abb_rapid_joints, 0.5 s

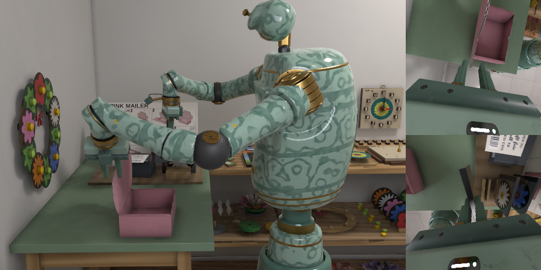R joints 65 52 -55 115 123 -136 90, 443 -272 208, 6 -5 -100, 25 -97 7, 10. L joints 68 38 -46 73 126 -116 -24, 565 229 218, -1 -50 -87, -100 1 1, 26. Torso joints 355. Base. Camera 315 1429 600, 0 -97 -22, -100 0 -1
T_ROB_R: MoveAbsJ [65.5,52.2,-55.0,114.9,123.1,-135.6,90.0], vmax, fine, tool0;
T_ROB_R: g_MoveTo 10.0;
T_ROB_L: MoveAbsJ [68.1,37.6,-45.6,73.0,126.3,-115.6,-24.5], vmax, fine, tool0;
T_ROB_L: g_MoveTo 25.9;
Set_torso [354.7];
Set_base [0.0,0.0,0.0];

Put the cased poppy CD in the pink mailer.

T_ROB_R: MoveAbsJ [72.3,30.6,-65.5,113.3,115.1,-141.8,82.3], vmax, fine, tool0;
T_ROB_R: g_MoveTo 7.5;
T_ROB_L: MoveAbsJ [68.1,37.7,-45.5,73.1,126.4,-115.6,-24.4], vmax, fine, tool0;
